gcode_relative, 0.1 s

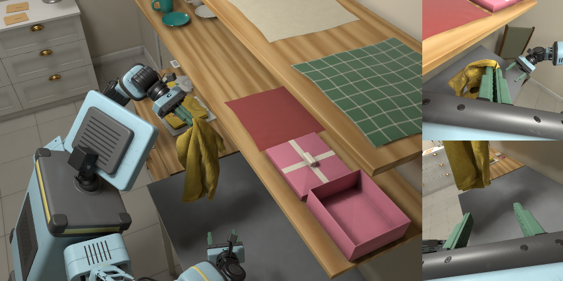R 471 -288 276, 29 88 -37, 95 -32 0, 70. L 492 -17 555, 44 -80 -42, -88 -48 0, 3. Base. Camera 157 -948 1449, 28 65 -71, 91 -42 -2

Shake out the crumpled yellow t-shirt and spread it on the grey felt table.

G4 P0
